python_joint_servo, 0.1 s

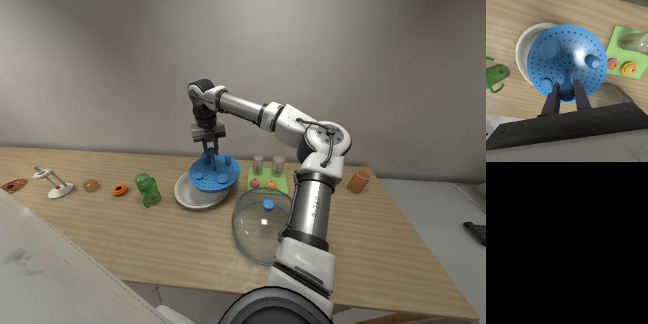R joints 4 107 -83 89 -73 97 -138, 638 364 213, 0 0 -100, 71 -70 0, 25. Torso joints 614. Base. Head 26 41. Camera 246 37 594, 68 33 -65, 44 -90 0
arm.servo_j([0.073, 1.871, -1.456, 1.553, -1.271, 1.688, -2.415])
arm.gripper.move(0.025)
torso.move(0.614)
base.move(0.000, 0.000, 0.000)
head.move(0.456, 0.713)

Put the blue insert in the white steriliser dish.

arm.servo_j([0.033, 1.843, -1.494, 1.580, -1.294, 1.637, -2.424])
arm.gripper.move(0.019)
